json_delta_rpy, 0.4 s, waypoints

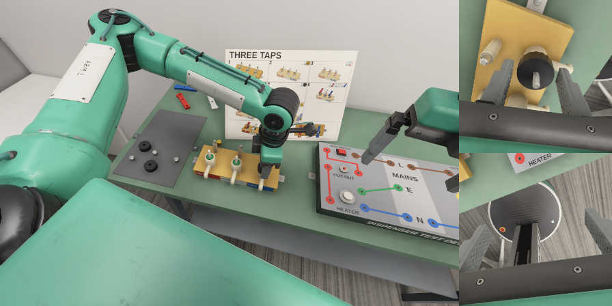R 395 -156 288, 0 0 -100, 0 -100 0, 110. L 450 74 76, -1 0 -100, -94 -35 0, 51. Base. Head 25 52. Camera 123 32 544, 55 26 -79, 43 -90 0

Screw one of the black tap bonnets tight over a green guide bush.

{"right": {"position": {"x": 0.2, "y": -0.1, "z": 0.1}}, "left": {"position": {"x": 1.2, "y": -0.3, "z": 0.6}, "rotation": {"roll": 0.2, "pitch": -0.4, "yaw": 54.0}}, "base": {"forward": 0.2, "left": -0.2, "turn_left": 0.0}, "head": {"pan": -0.3, "tilt": -0.2}}
